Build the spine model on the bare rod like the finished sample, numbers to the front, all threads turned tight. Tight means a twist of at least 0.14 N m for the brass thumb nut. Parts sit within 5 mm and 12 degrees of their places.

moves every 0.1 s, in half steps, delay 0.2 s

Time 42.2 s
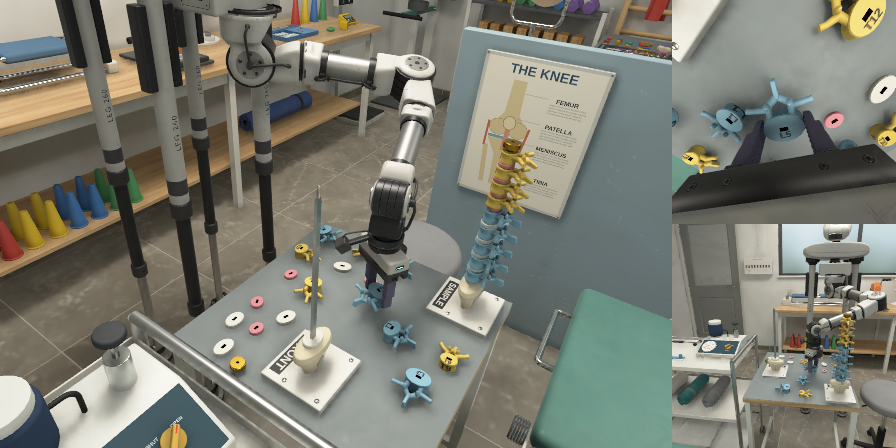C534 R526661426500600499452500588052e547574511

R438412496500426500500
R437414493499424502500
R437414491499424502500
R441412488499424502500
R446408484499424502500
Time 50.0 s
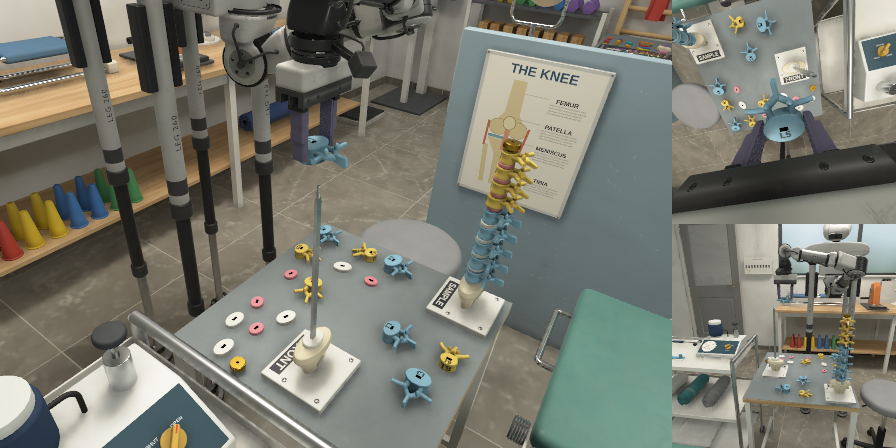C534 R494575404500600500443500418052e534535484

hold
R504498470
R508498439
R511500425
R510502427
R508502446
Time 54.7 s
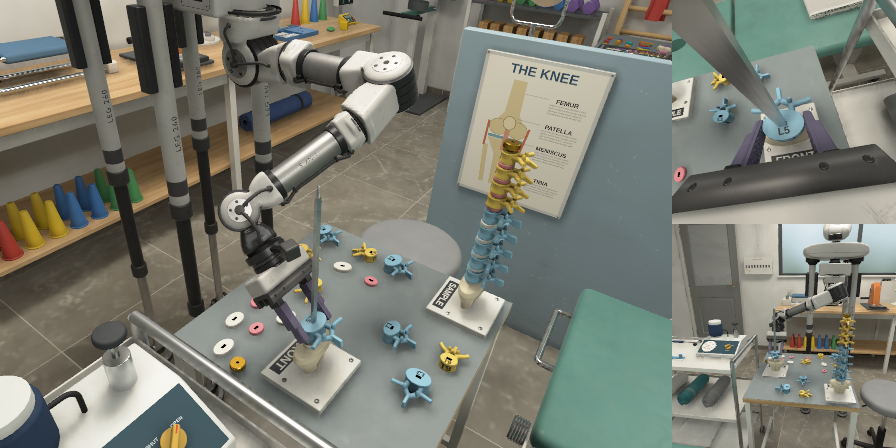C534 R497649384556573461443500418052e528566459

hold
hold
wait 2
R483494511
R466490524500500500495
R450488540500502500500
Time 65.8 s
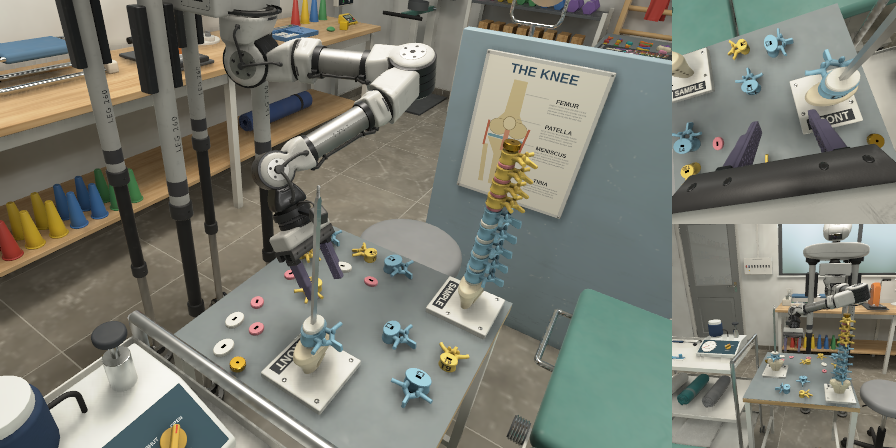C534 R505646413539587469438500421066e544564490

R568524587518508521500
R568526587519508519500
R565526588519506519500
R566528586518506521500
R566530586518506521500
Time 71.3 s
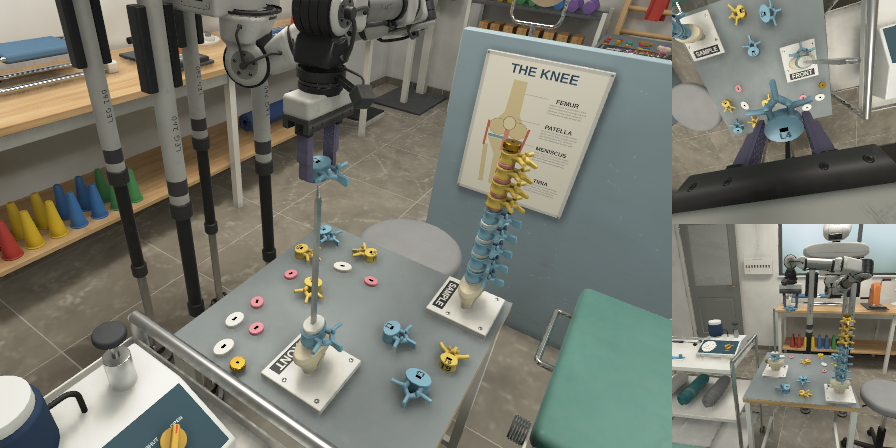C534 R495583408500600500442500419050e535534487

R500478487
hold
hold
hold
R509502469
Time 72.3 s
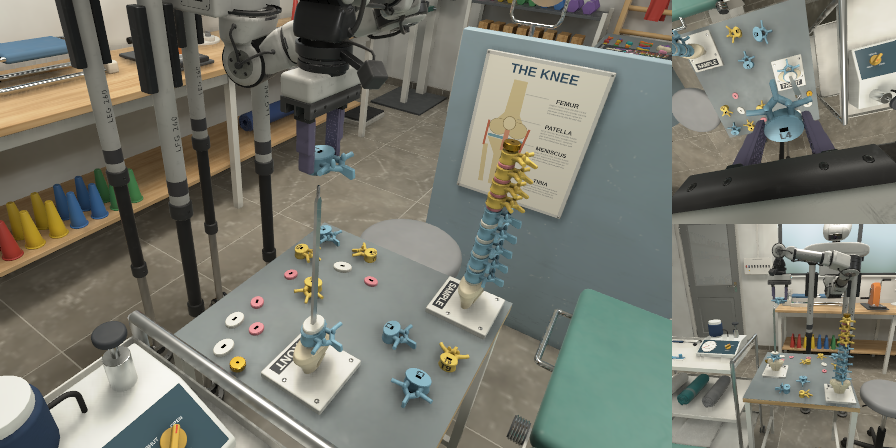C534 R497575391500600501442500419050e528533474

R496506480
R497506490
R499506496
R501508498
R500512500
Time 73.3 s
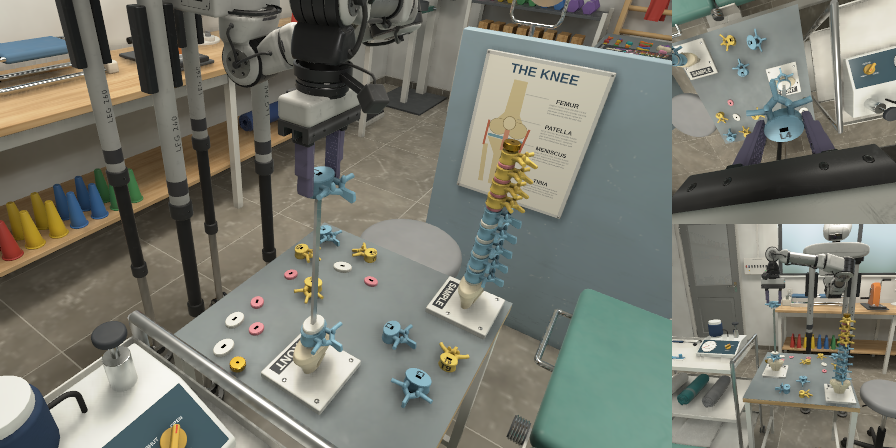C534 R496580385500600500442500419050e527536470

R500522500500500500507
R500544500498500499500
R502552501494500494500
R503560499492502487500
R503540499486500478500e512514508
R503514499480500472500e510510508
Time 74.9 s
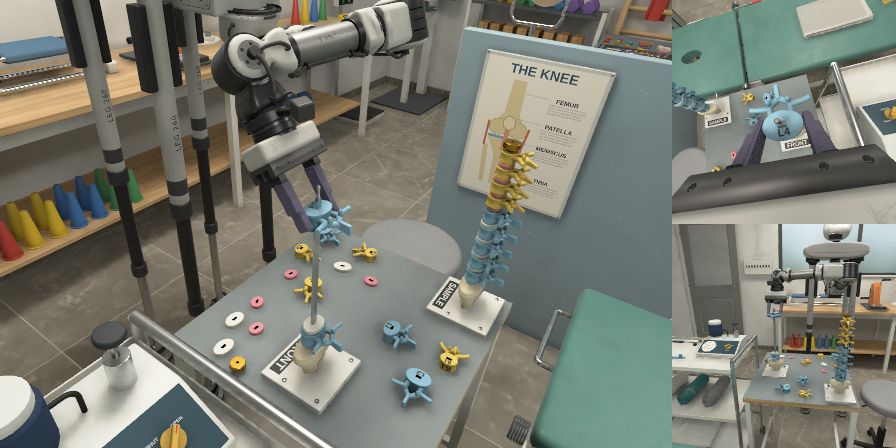C534 R498594384552577462441500419051e531542471

R502608501
R501608498
R500606500e494540475
R502604501e493536477
R502594501500500500500e495540479
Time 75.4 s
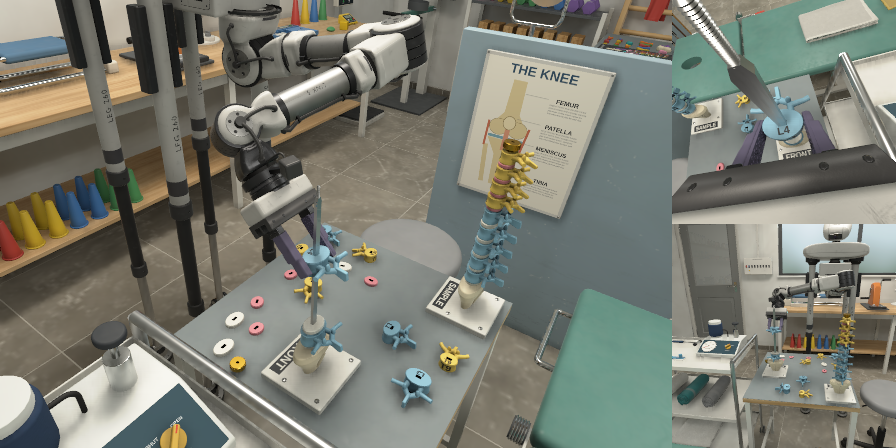C534 R498619384555573460441500419050e531553466

R502580501
R502558501
R501540498500500500513
R501520498
hold
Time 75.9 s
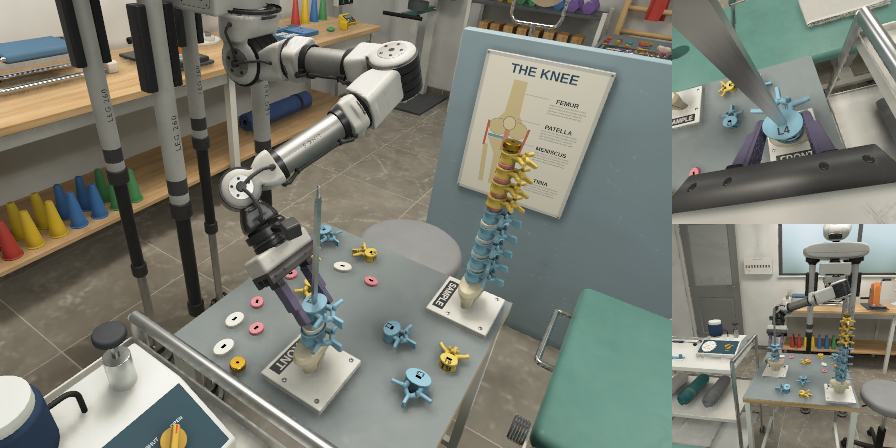C534 R498640385555573460441500419050e530563462

R502500501
hold
hold
hold
R478494514
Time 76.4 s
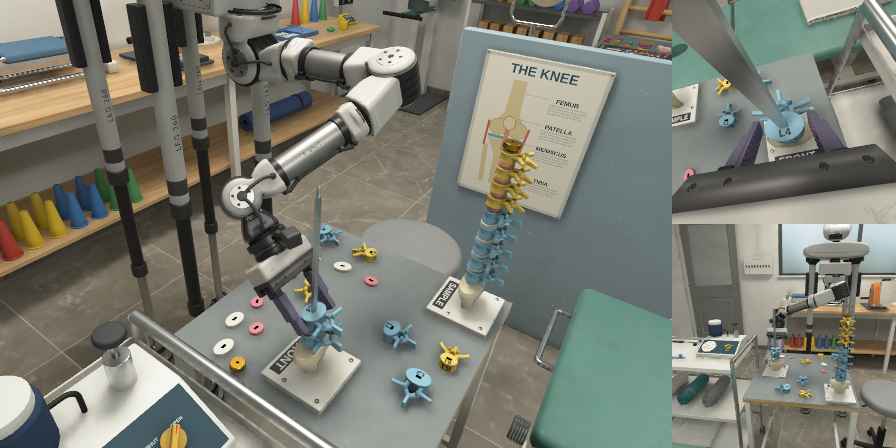C534 R498642384555573460442500419063e530563462

R454488529500500500497
R431492535
R416504537
R405526529e456528445
R404544522e442540436
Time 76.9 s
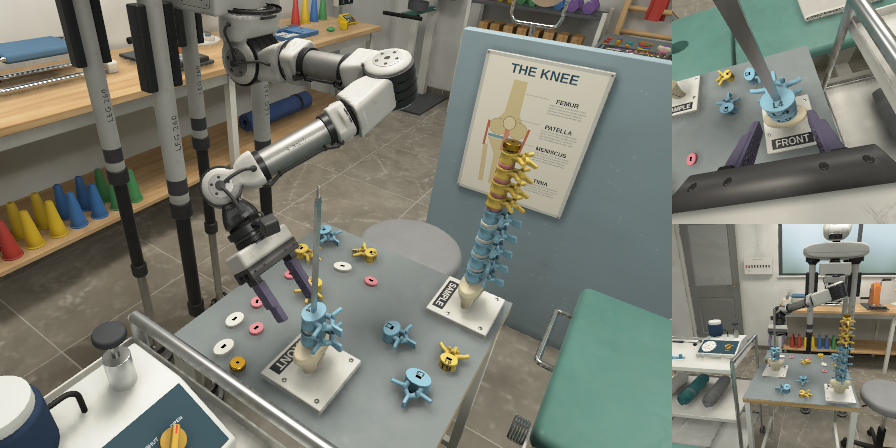C534 R485640391555573460441500419061e526565457

R404556516
R409560511
R424564506
R442564501
R466556499
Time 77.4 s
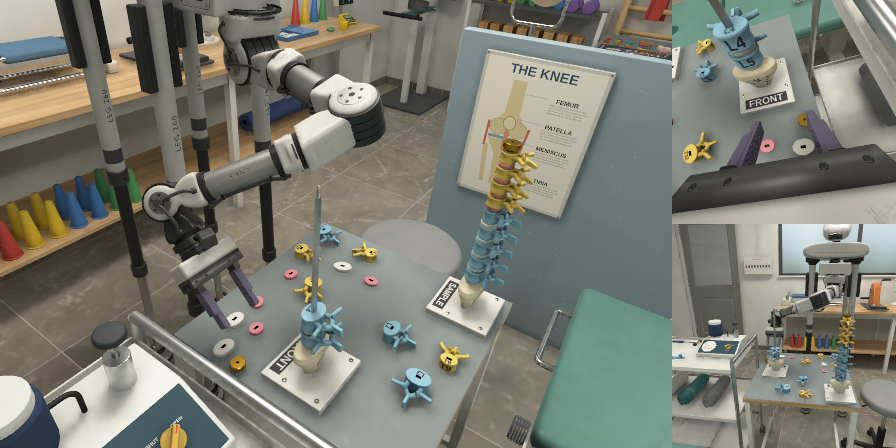C534 R461655396556573460442500419060e510578441

R487542495
R498524495
R501508498
hold
hold
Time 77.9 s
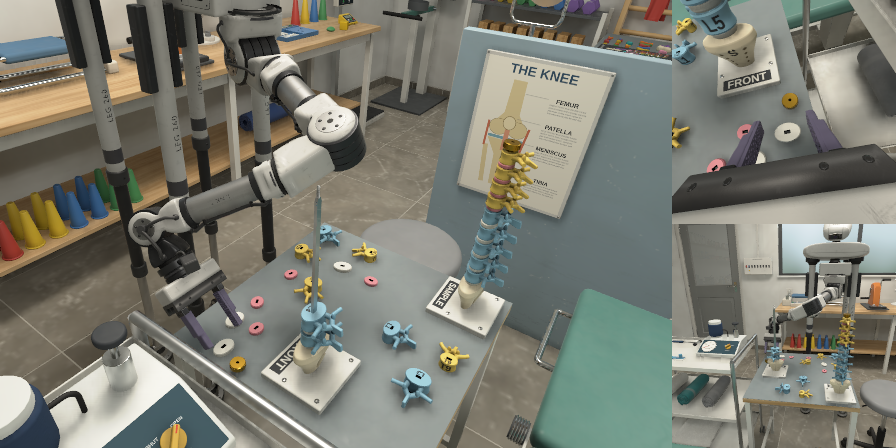C534 R456664395555573460442500419060e505585439

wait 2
R499522502
R499542502
R499544502
R500532500
R500518500
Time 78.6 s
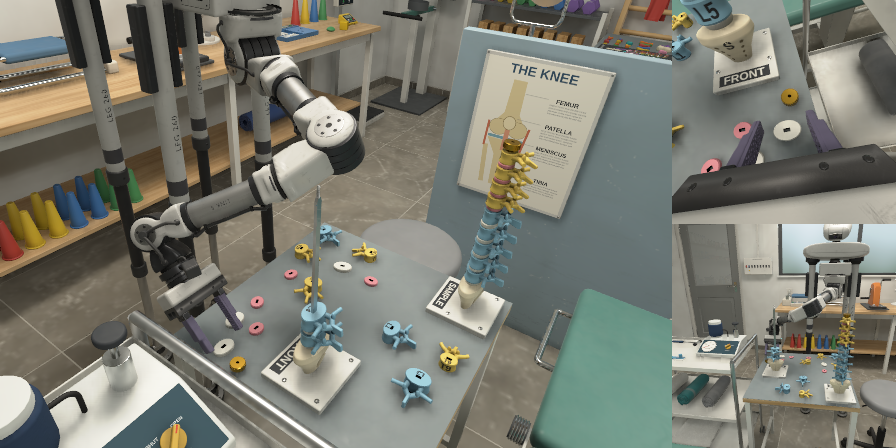C534 R456670395556573460442500419060e504588439

hold
hold
R500500500500500500479
hold
hold
hold
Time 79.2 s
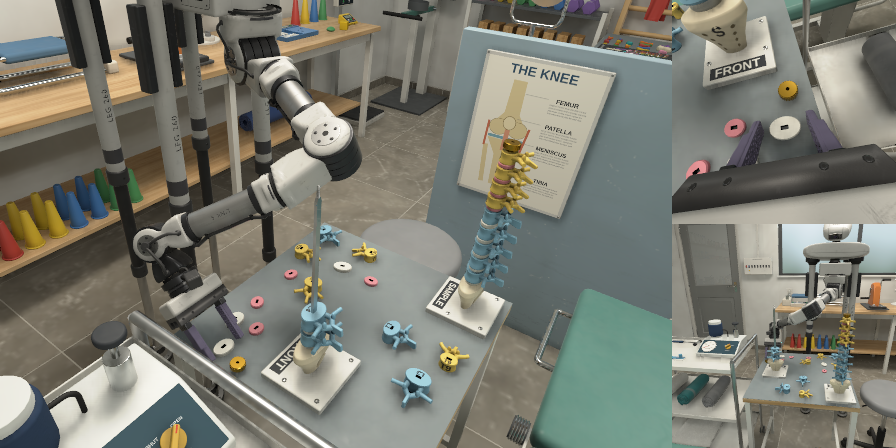C534 R456673395555573460442500419060e503590439

hold
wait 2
R499498502500500500494
hold
R500500500
hold
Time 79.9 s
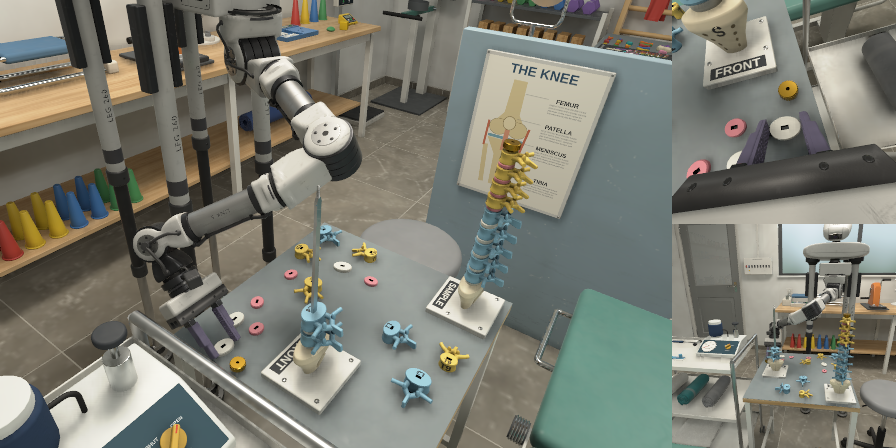C534 R456673396555573460442500419043e503590439

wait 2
R500476500
R504450501e513464500
R516426503
R530414506
R542406508
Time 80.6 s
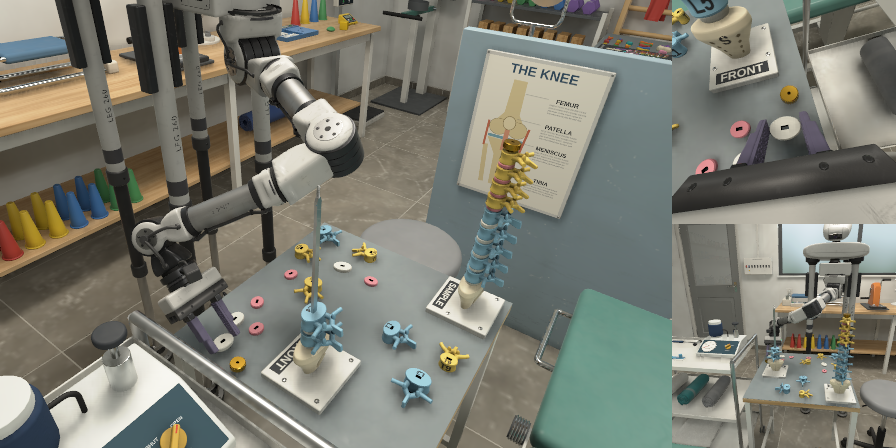C534 R457666396555573460441500419043e506583439

R550406509
R552406509500498500500e538396532
R551408511e532394536
R549408511
R552410509
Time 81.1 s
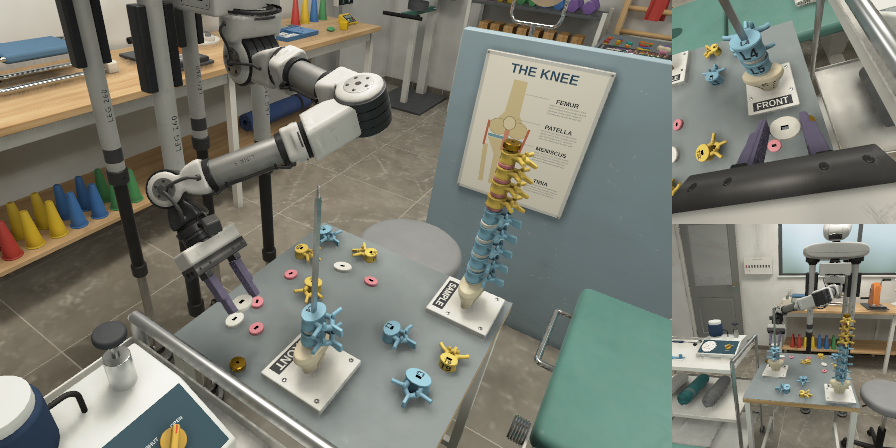C534 R469641398555573460442500419043e518561448

R554408508
R554408510
R552408507
R552408507e532464568
R553408506500498500500e530470567
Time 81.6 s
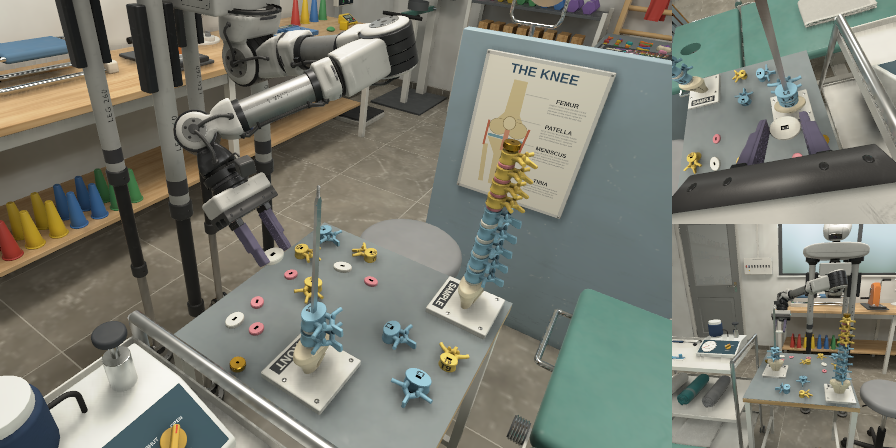C534 R483616400555573460442500419043e528545466

R553408506
R552406503
R550408502
R545416499
R538426494
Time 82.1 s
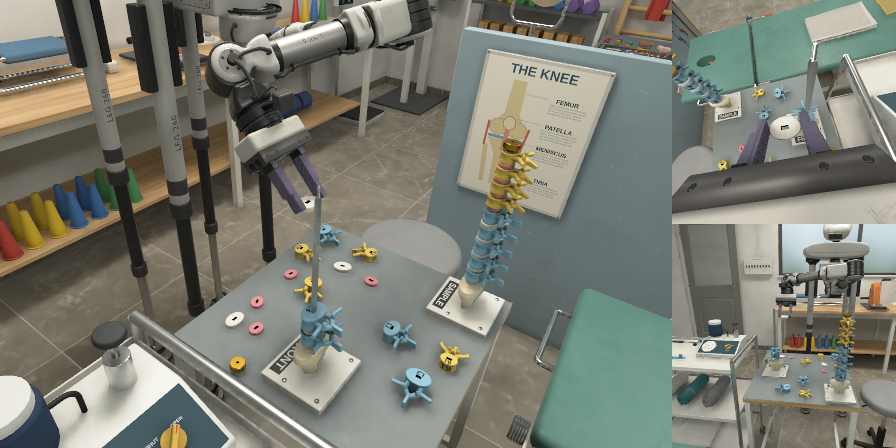C534 R497591401556573461442500418043e534536483

R524442491
R514460490
R507480492
hold
R500500500
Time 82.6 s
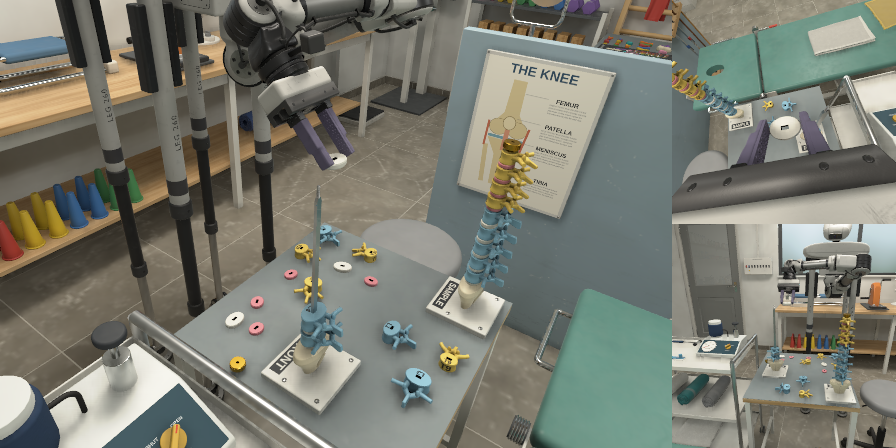C534 R504576400556573461443500418043e534532489

hold
R499500496
R489500475
R480500453
R477500439e479512438
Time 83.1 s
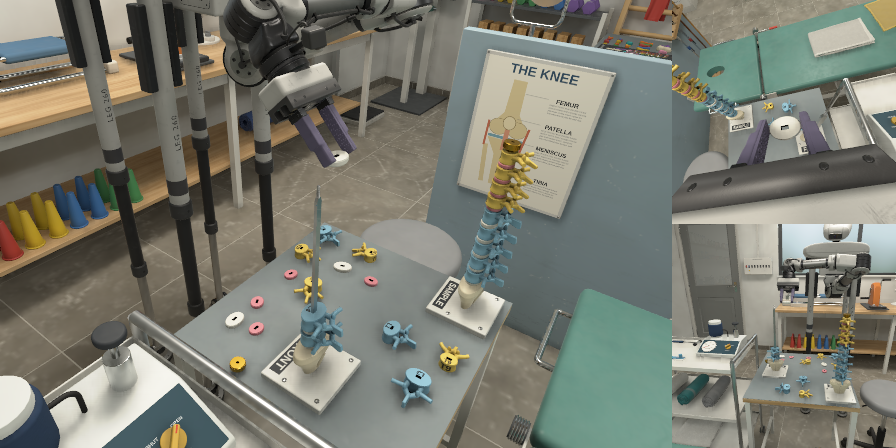C534 R503575397556573461443500418043e533531486

R477500439e484534431
R481504456e488532447
R490506473e491516470
R496508488
R499512497
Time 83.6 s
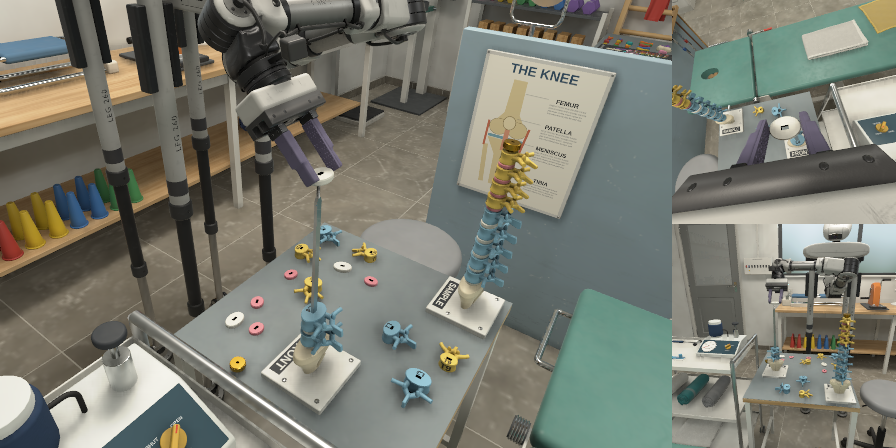C534 R498576385556573461443500418043e529536472

R500516500
R500516500
hold
hold
R500500500
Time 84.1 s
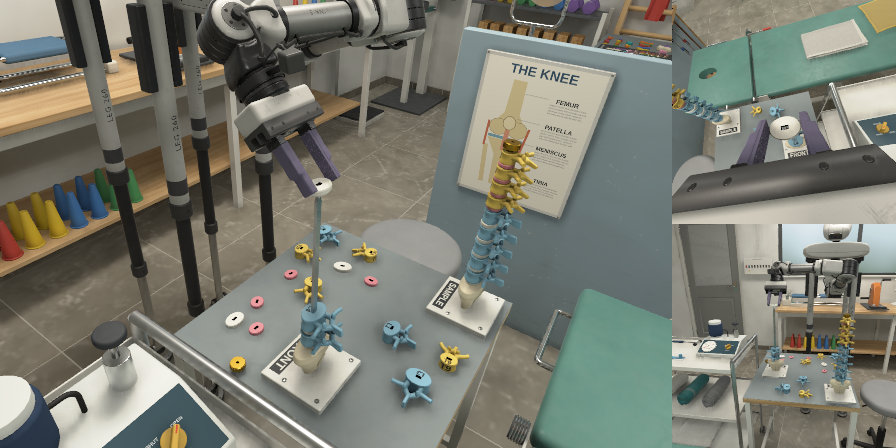C534 R498579384556573461443500418043e529538472

hold
R500504500
R500520500
R500542500
R500564500
R500582500
R500592500
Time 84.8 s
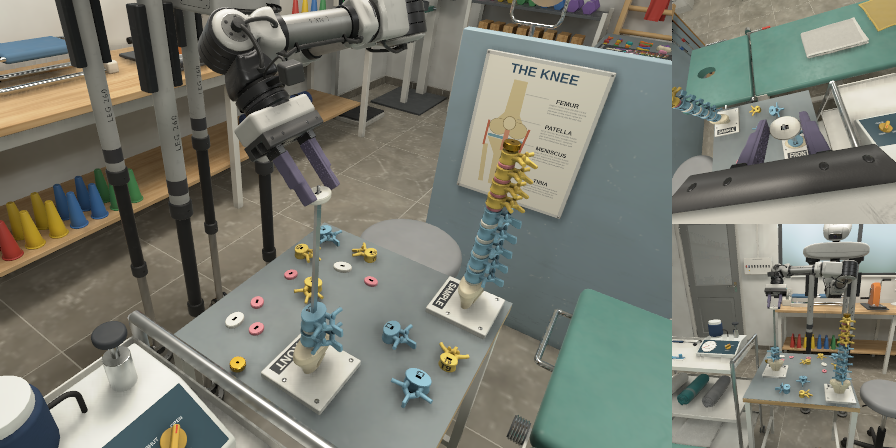C534 R498585384556573461443500418043e530541471

R500596500
R502598501
R502598501
R500598500
R500594500
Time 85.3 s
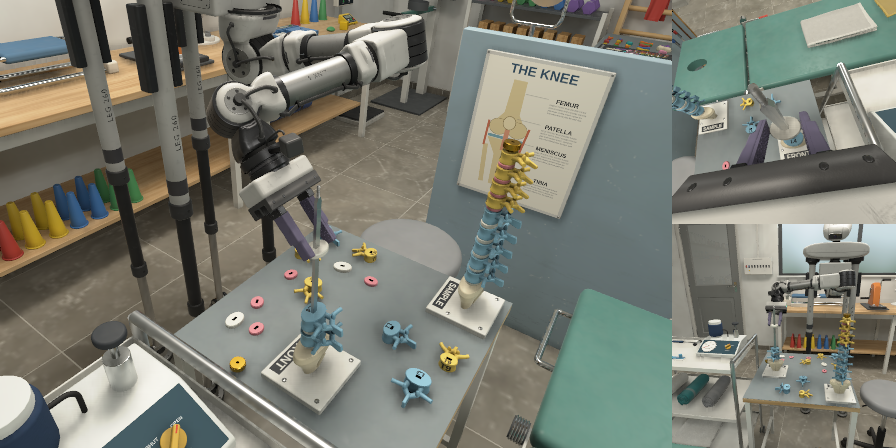C534 R498610384556573461443500418043e532554467

R500582500
R500568500
R500552500
R500536500500500500514
R500518500
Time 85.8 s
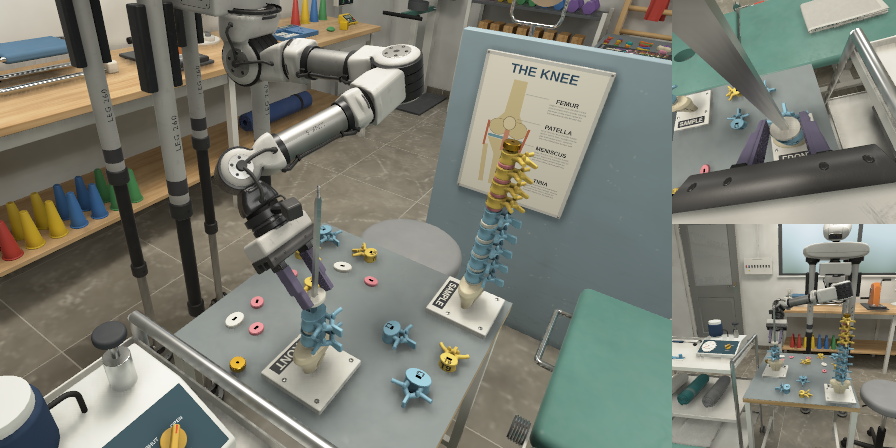C534 R498632384556573461443500418043e532565464

hold
hold
hold
hold
hold
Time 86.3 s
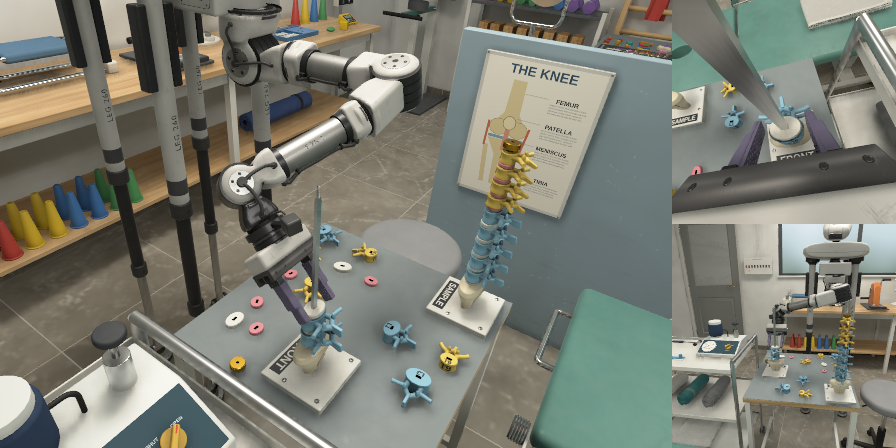C534 R498636384556573461443500418057e532566464

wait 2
R503498499
hold
R500500500
hold
R495500502
R478492514
R460486531502500501507
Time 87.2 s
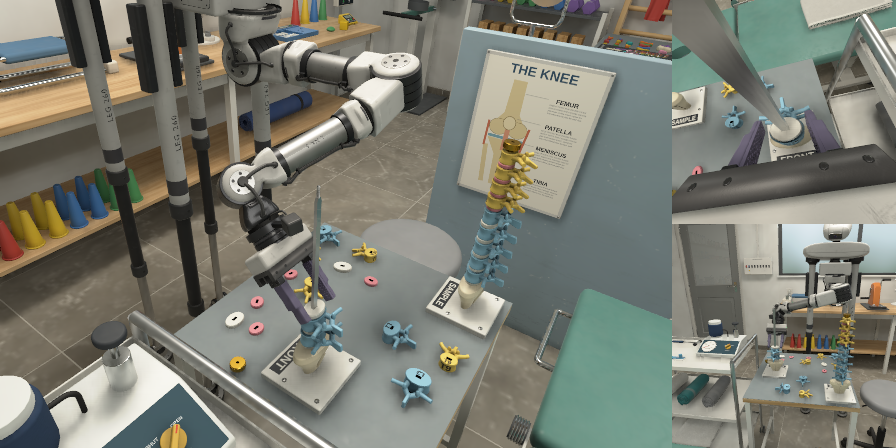C534 R498636384556573461443500418057e532566464

R446486553506500508500
R445494574511500517500e511498517
R463510595517498525500
R490524604522498529500
R522540596523500531500
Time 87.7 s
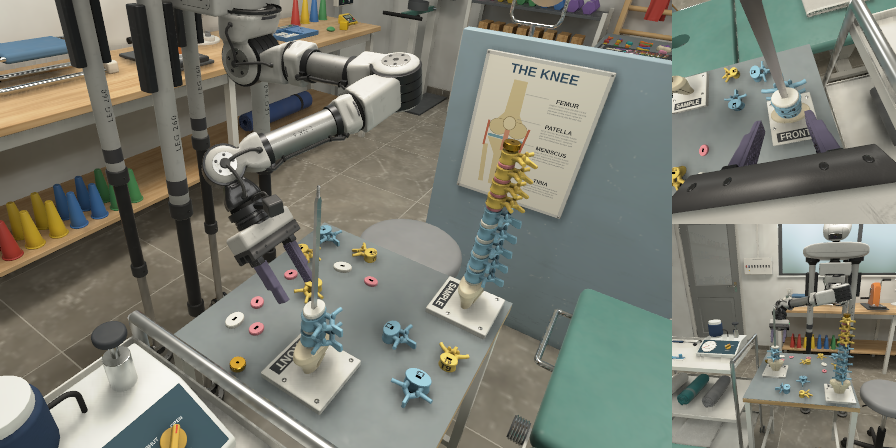C534 R487633397549579465442499418062e534566467

R549552580522500533500
R571558552522500533500
R583554522521502531500
R586544496520510528500
R583532480519522525500
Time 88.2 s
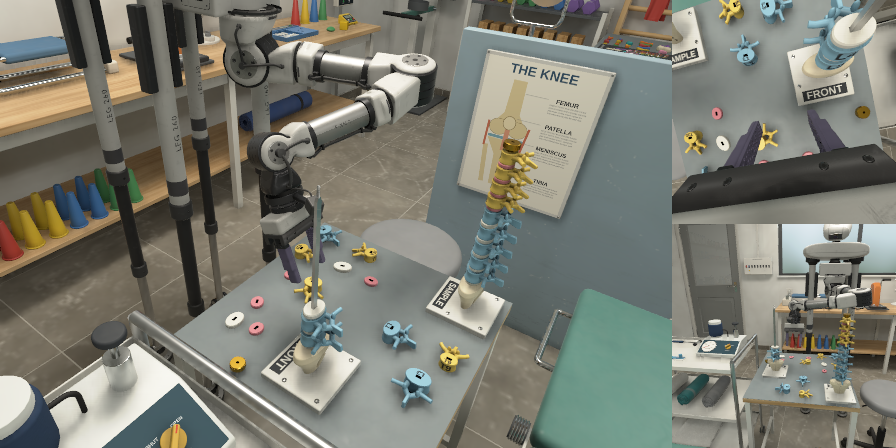C534 R497645417524595483442500418064e545573494

R574520468520540522500
R566512461519554517500
R566508451515568512500
R571508442509576505500
R574506432504582501500
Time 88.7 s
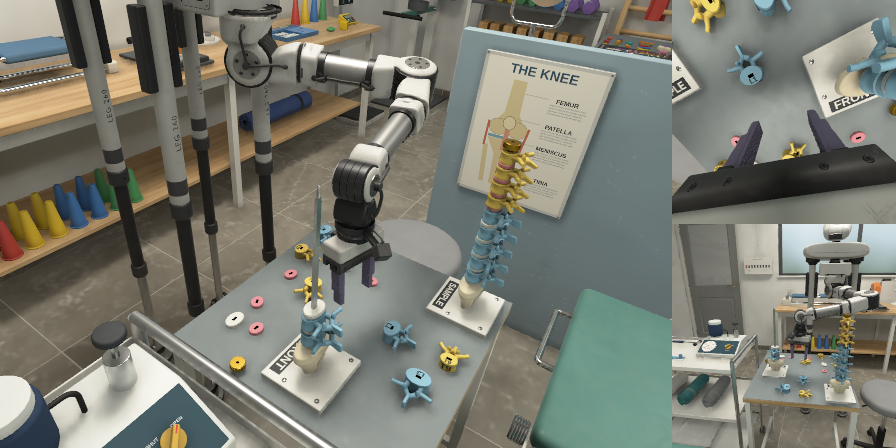C534 R517652410502600498419500441064e545575494

R575506424501586498500
R570510418501586498500
R564516418501586498500
R551532426499582497500
R538544439499572497500
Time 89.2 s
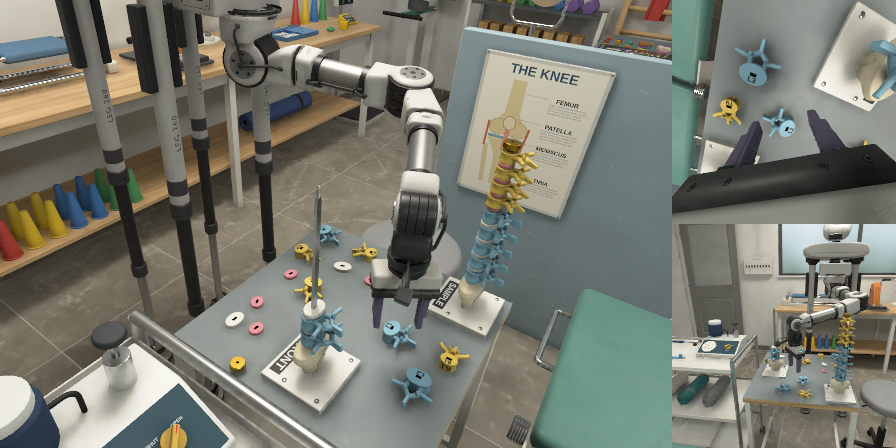C534 R536654390499600501401499513064e539578477

R522550461499548497500
R510544482499524497500
R503528497501510498500
hold
hold
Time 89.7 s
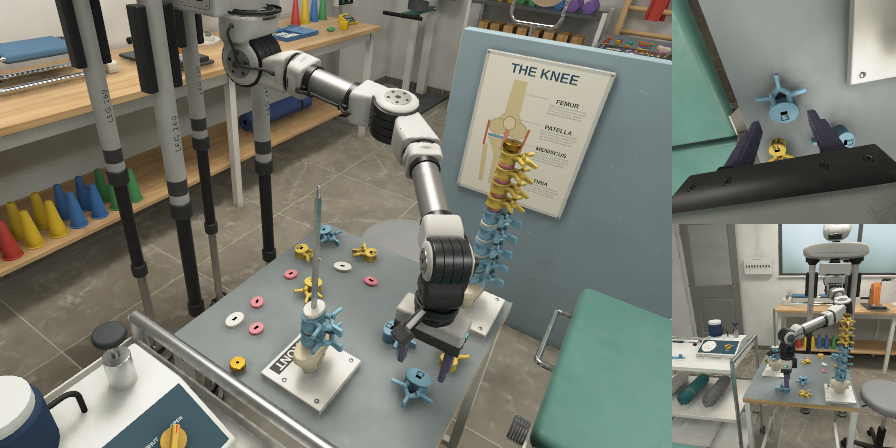C534 R543665379500600500417500555064e532585466

hold
R496518499
R494536498
R494538498
R498526499
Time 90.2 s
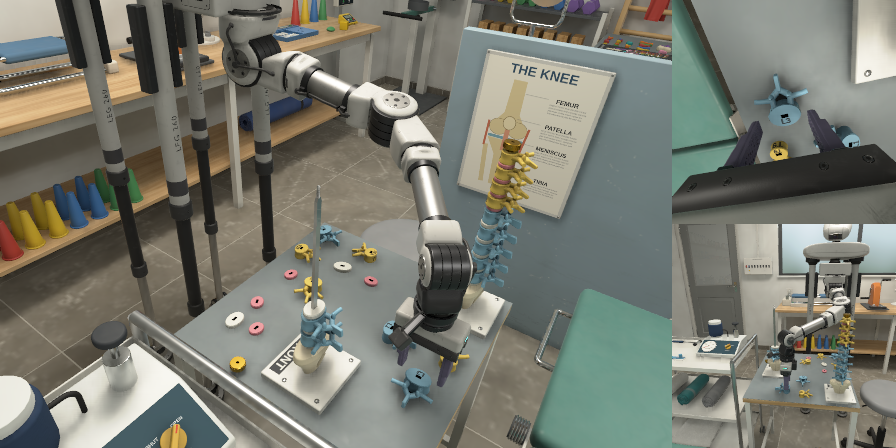C534 R543668379500600500417500556064e531587465

R498514499
R500506500
hold
R500500500500500500479
hold
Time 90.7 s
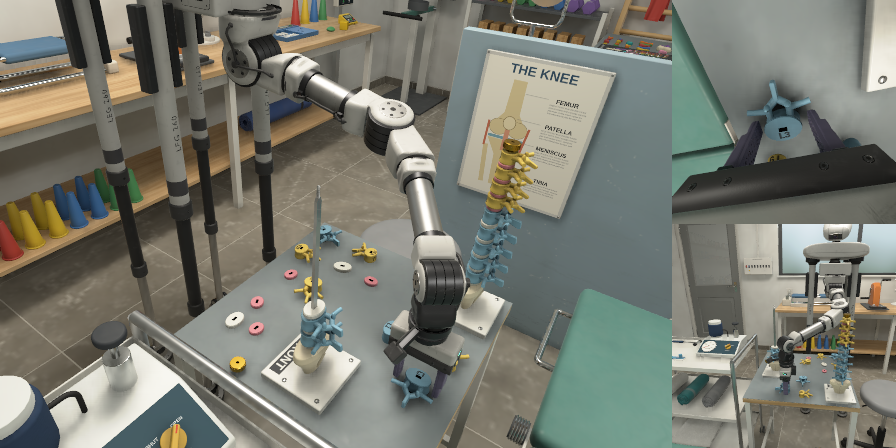C534 R542673378500600500417500556064e531589465

hold
hold
hold
R502500501500500500492
hold
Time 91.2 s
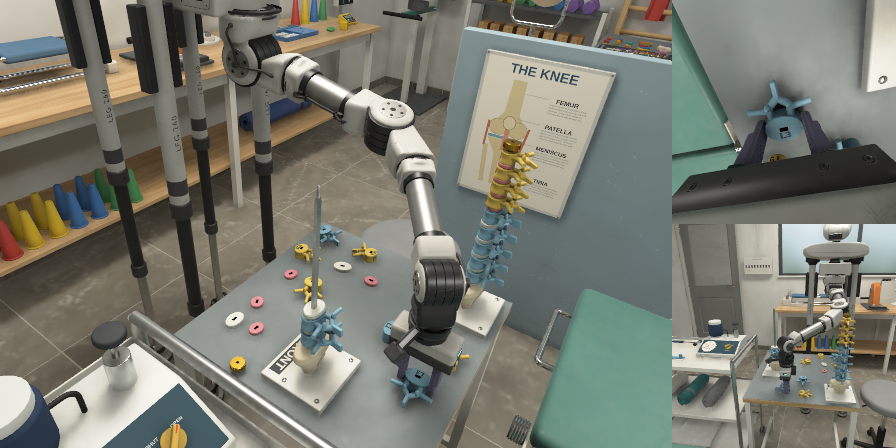C534 R542673378500600500417500556047e531589465

R500500500
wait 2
R500474500
R499446497
R495418490498498499500
R488402479499494502500
R483396471499484502500
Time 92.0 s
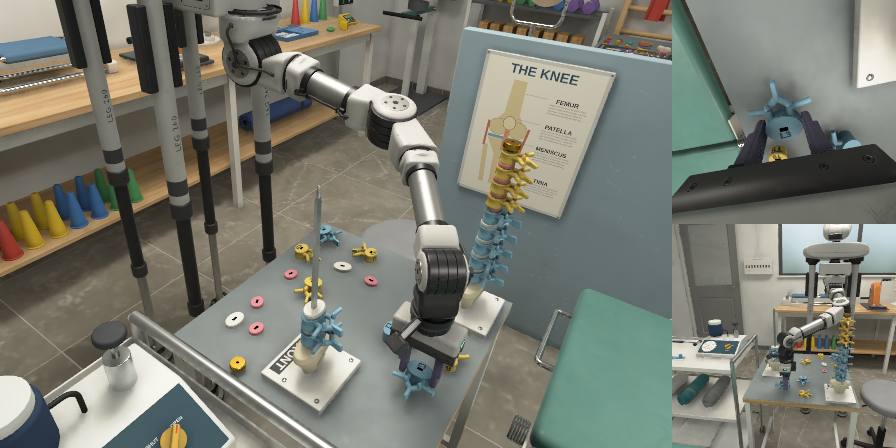C534 R542663378500600500417500556047e532583466

R477398462500470500500
R472400459500464500500
R467402455500462500500
R462408451500462500500
R454412448500462500500
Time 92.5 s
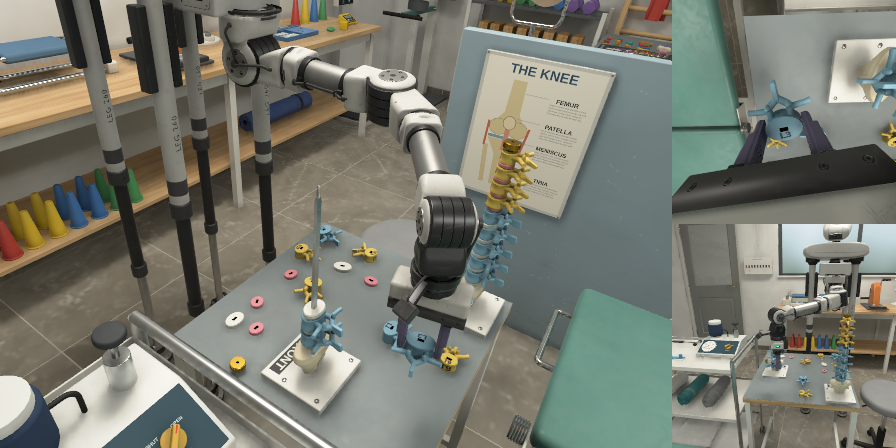C534 R536636368500600500405500533047e528570458

R444420447500462500500
R434430446500462500500
R423444446500462500500
R414456447498462499500
R405466457498462499500
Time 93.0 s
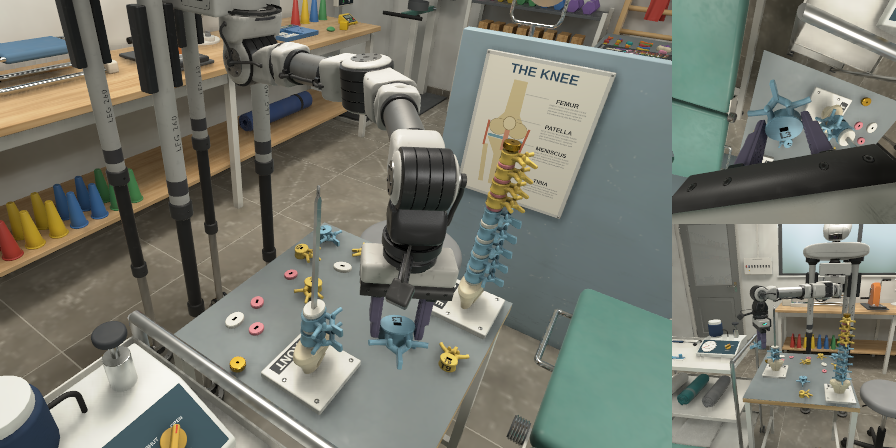C534 R520616354500600500400500497047e513561444

R399470467500462500500
R395470481499462502500
R394470495499462502500
R399462512500460500500
R404452522500460500500
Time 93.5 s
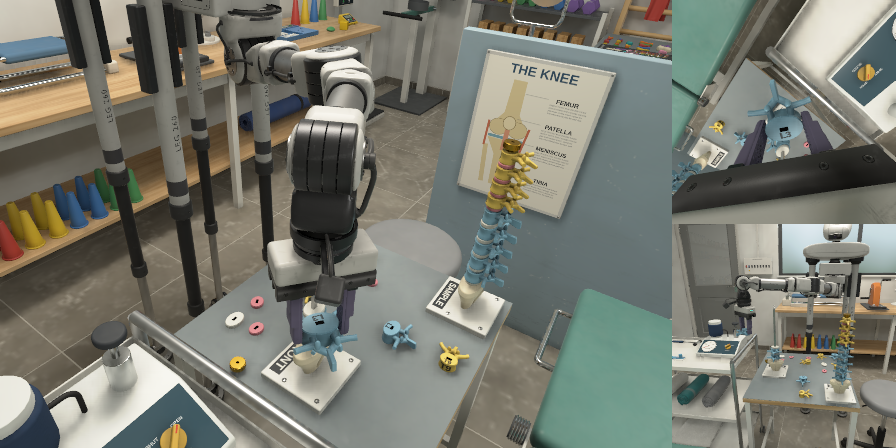C534 R493607347500600500407500463047e502556437

R414442534499462502500
R426432544499462502500
R450422553499460502500
R472414558501462503500
R501414564502464501500e533456541
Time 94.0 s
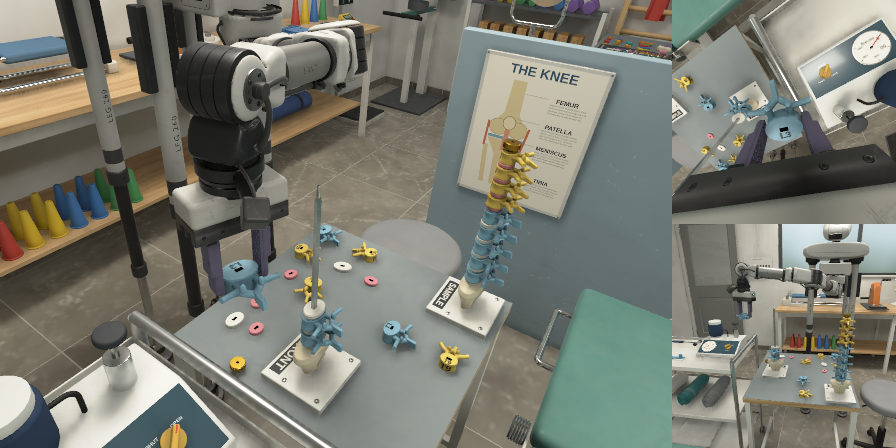C534 R472591357500600499426500432047e504545441

R523424569502468501500e542460550
R535448576
R537470576502494501500
R530492565
R519504549
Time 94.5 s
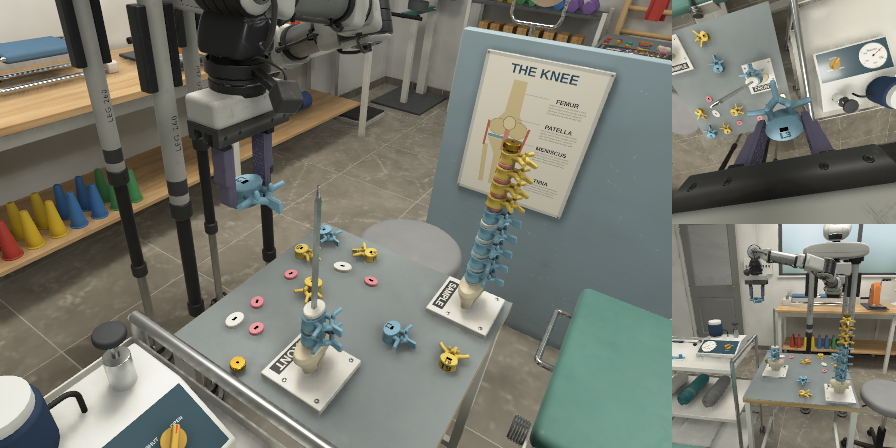C534 R476575375500600499443500418047e515535456

R510506527
hold
hold
hold
R530500500
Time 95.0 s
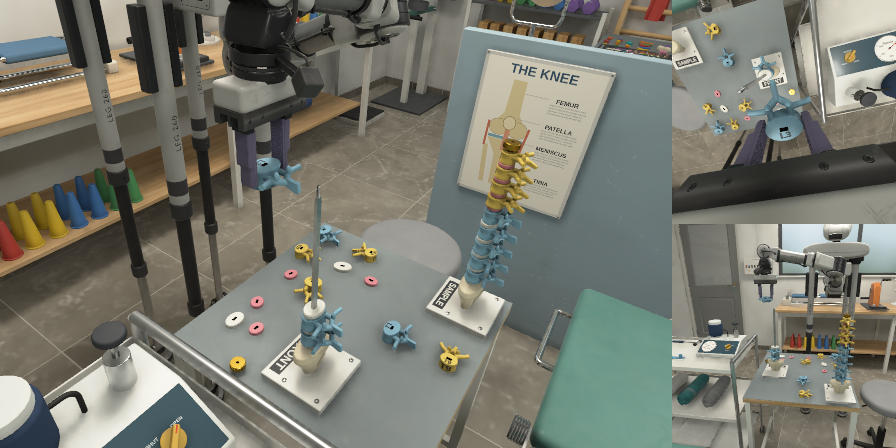C534 R479575382500600500443500418047e520535461

R561500502
R571500508500502500500
R564500511
R546500514
R532502513
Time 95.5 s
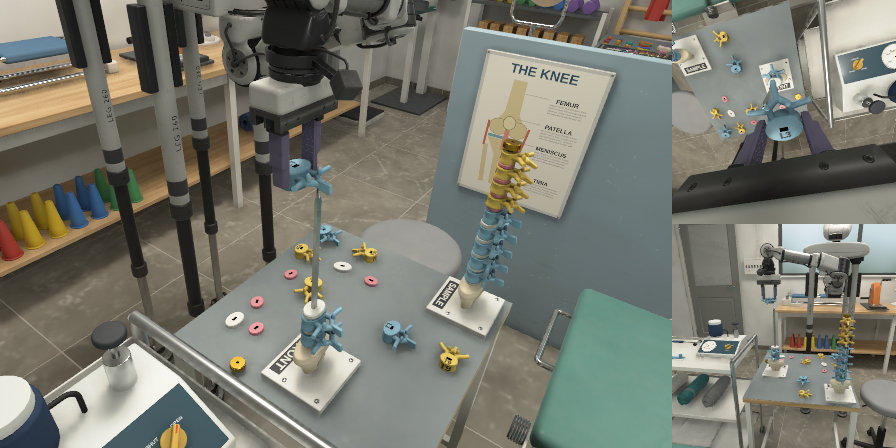C534 R492575383500600500442500419047e525536466

R518504508
R507506504
R501508503
R501510503
R502512501
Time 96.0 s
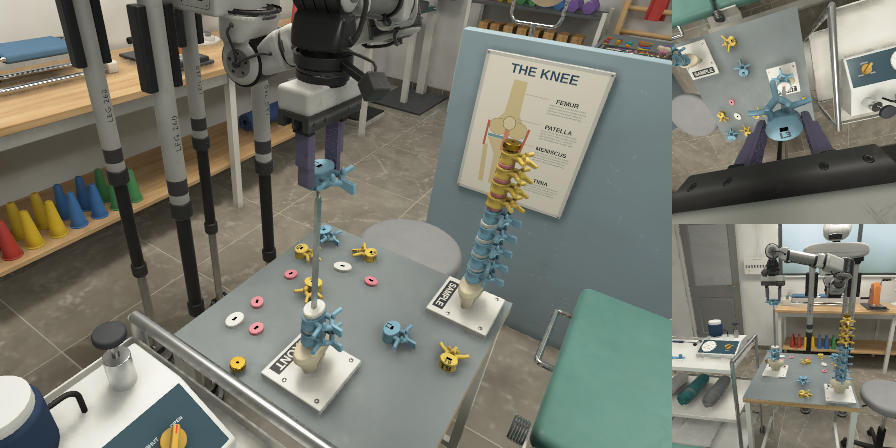C534 R496577385500600500442500419047e527537469

R500514500
hold
hold
hold
R500522500500500500508
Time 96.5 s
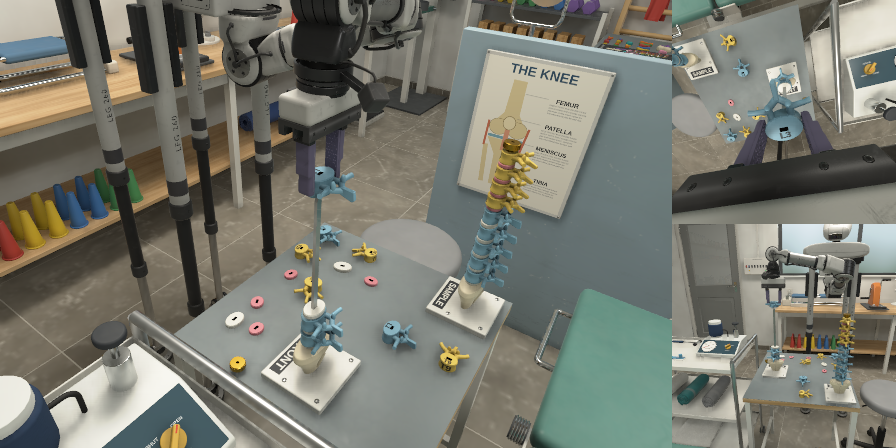C534 R497579385500600500442500419047e528538469

R500546500498500499500
R501554498494500494500
R503546499488500485500
R504528499485500476500
R505514498481500470500e504488514
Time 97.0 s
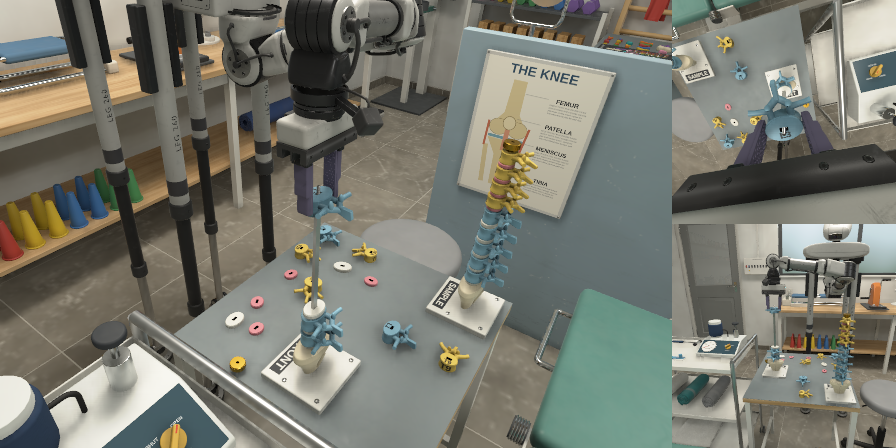C534 R496589385505600496442499419048e530540471

R505510498479500469500e508504509
R505508498479500469500e506508506
R505508498479500469500e503506503
R505508498477498469500e504512499
R503508497477498469500e501508496
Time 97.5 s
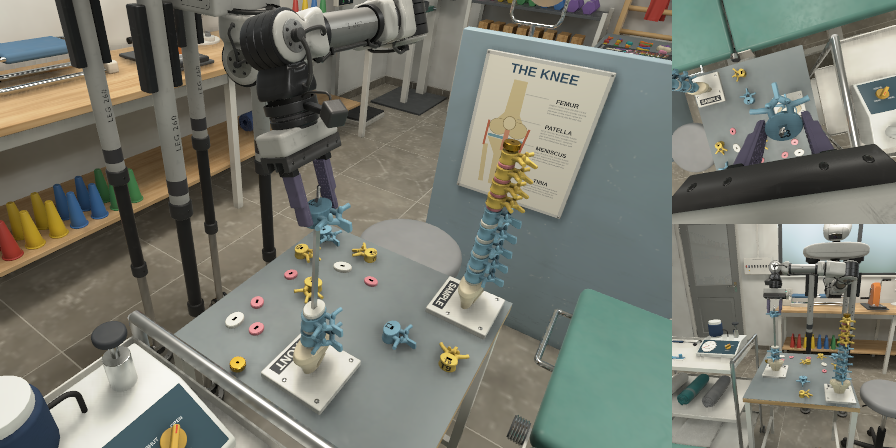C534 R497592385529593479441500419048e531540473

R503512499479500469500e496496494
R503520499482500473500
R503536499484500478500
R503568499492498487500
R503596499
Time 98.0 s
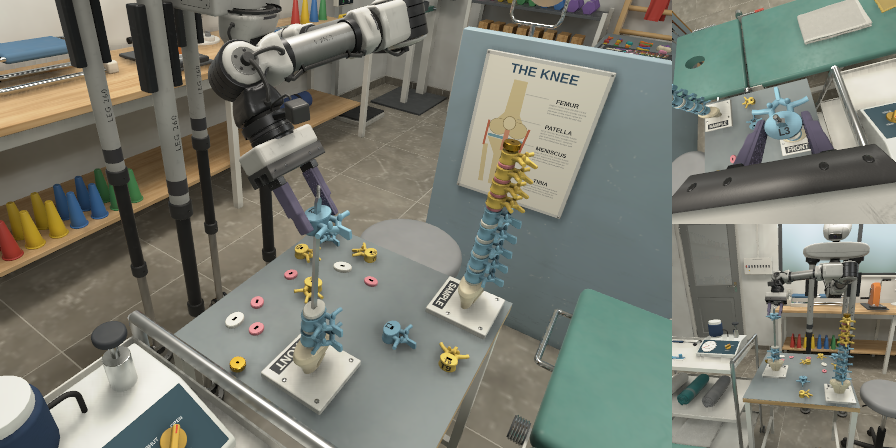C534 R498596385554575460441499419048e530540471

R503610499
R503608499
R503598499
R503584499e497528484
R503560499500500500500e496514488
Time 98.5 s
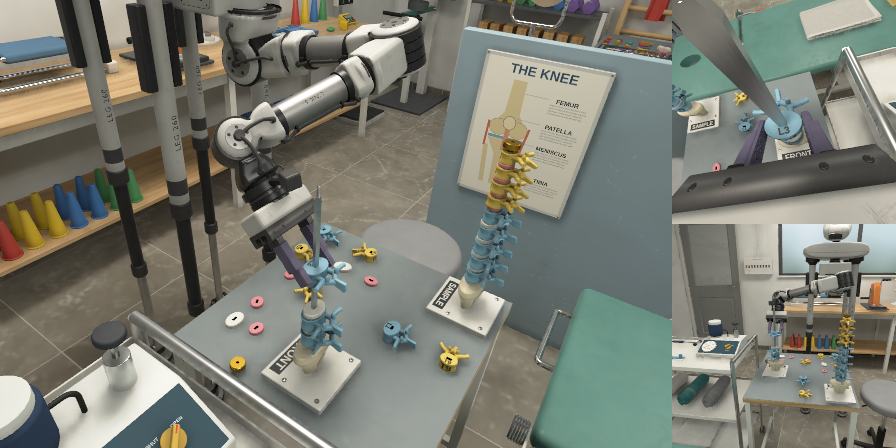C534 R498623385555573460442500419048e531554465

R503540499500500500513e495512490
R503522499
hold
hold
hold
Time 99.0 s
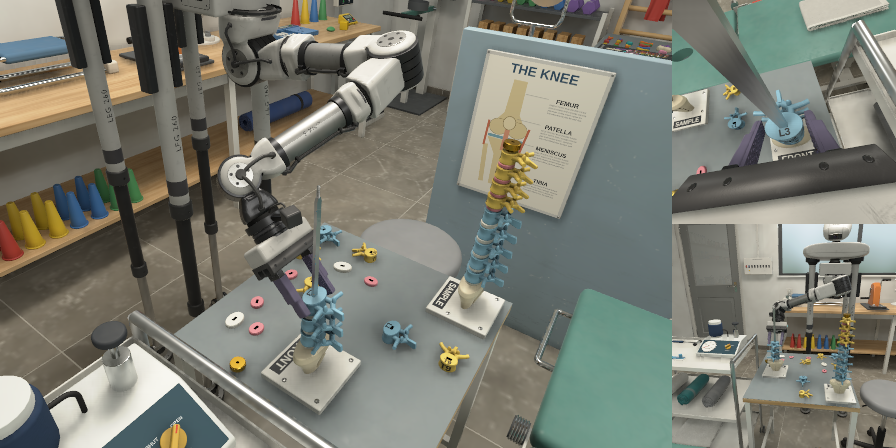C534 R498633384555573460442500419061e530557463

hold
hold
R481494512
R463488527
R451486544504500506500
R451492557508500513500
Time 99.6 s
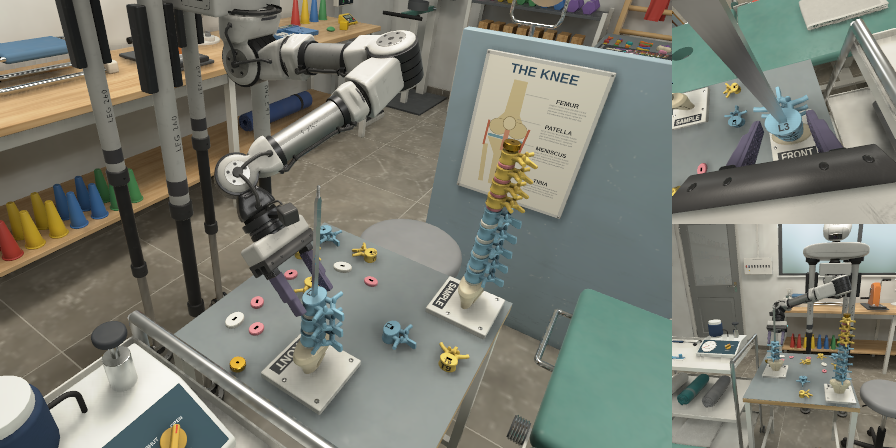C534 R494631387555573460442500419061e529556462

R472506571514500520500
R496518579519500525500
R517522580521500531500
R528520577521500531500
R540516573521500531500
